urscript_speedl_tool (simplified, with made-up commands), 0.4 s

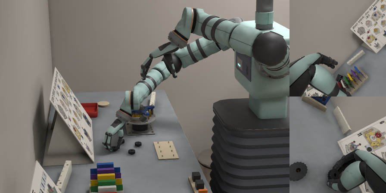R -118 843 1741, 0 100 1, -81 0 -59, 22, tips 12 21 104, 18 56 105, 3 56 105. L 48 455 1462, 0 100 0, 99 0 11, 81, tips 13 10 103, 18 -89 104, 3 -90 105. Base. Camera 859, 0 34 94, 100 0 0

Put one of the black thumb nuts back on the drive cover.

right: speedl(in_tool([0.000, 0.001, -0.069, 0.00, 0.00, 0.00]), a=5)
right: rq_move(234)
right: set_thumb([0.002, 0.008, -0.001])
right: set_index([0.000, -0.003, 0.000])
right: set_middle([0.000, 0.000, 0.000])
left: speedl(in_tool([0.000, 0.000, 0.000, 0.00, 0.00, 0.00]), a=5)
left: rq_move(0)
left: set_thumb([0.000, 0.000, 0.000])
left: set_index([0.000, 0.000, 0.000])
left: set_middle([0.000, 0.000, 0.000])
set_base([0.000, 0.000, 0.000])
